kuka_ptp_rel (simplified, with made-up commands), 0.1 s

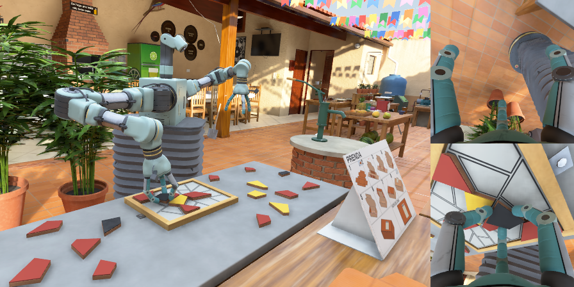R joints 89 129 -103 125 -109 80 -11, 149 -527 40, 20 17 -97, -93 34 -13, 39, tips 0 -27 146, 23 14 147, -24 14 146. L joints 116 58 -92 119 -112 125 -56, 391 279 253, 0 0 -100, 26 -97 0, 142, tips 0 82 147, 71 -41 147, -71 -41 147. Torso joints 308. Base. Camera 370 -1457 454, -6 97 -23, 100 8 6

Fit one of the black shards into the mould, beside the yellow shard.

R: PTP_REL {A1 0.04, A2 -0.05, A3 -0.15, A4 0.03, A5 -0.06, A6 -0.12, A7 0.13}
R: GRIP(38.3)
R: SET_thumb({thumb_x 0.0, thumb_y -2.1, thumb_z 0.0})
R: SET_index({index_x 2.1, index_y 1.0, index_z 0.1})
R: SET_middle({middle_x -2.0, middle_y 1.0, middle_z 0.0})
